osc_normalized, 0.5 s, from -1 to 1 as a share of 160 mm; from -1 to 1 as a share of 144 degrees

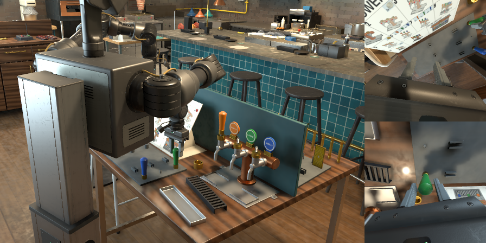R 498 5 91, 0 0 -100, 11 99 0, 44. L 610 261 312, 0 0 -100, -86 -51 0, 44. Base. Camera -696 -880 817, 76 54 -36, 59 -81 2

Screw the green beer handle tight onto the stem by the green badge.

[0.003, -0.002, 0.107, 0.000, 0.000, 0.000, 0.61, 0.000, 0.000, 0.000, 0.000, 0.000, 0.000, 0.20, 0.000, 0.000, 0.000]
